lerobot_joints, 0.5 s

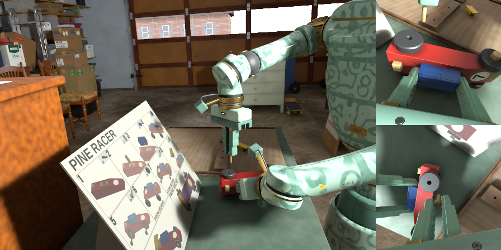R joints 83 10 -75 68 107 -114 -100, 577 -43 866, 2 1 -100, 22 -98 -1, 11. L joints 65 16 -67 45 146 -83 106, 554 22 781, -20 -85 -48, -97 23 0, 54. Torso joints 269. Base. Camera 939 605 1175, -34 -89 -30, -93 37 -6
{"right_j1.pos": 83.4, "right_j2.pos": 9.7, "right_j3.pos": -75.0, "right_j4.pos": 67.9, "right_j5.pos": 107.1, "right_j6.pos": -114.2, "right_j7.pos": -99.7, "right_grip.pos": 10, "left_j1.pos": 64.6, "left_j2.pos": 15.9, "left_j3.pos": -67.2, "left_j4.pos": 45.3, "left_j5.pos": 145.8, "left_j6.pos": -83.2, "left_j7.pos": 105.7, "left_grip.pos": 49, "t1.pos": 269.3, "forward.pos": 0.0, "left.pos": 0.0, "turn_left.pos": 0.0}

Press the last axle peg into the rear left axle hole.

{"right_j1.pos": 83.3, "right_j2.pos": 6.2, "right_j3.pos": -74.7, "right_j4.pos": 62.4, "right_j5.pos": 106.1, "right_j6.pos": -113.5, "right_j7.pos": -102.6, "right_grip.pos": 0, "left_j1.pos": 64.5, "left_j2.pos": 16.1, "left_j3.pos": -67.2, "left_j4.pos": 45.8, "left_j5.pos": 145.0, "left_j6.pos": -82.4, "left_j7.pos": 105.2, "left_grip.pos": 40, "t1.pos": 269.2, "forward.pos": 0.1, "left.pos": 0.0, "turn_left.pos": 0.0}
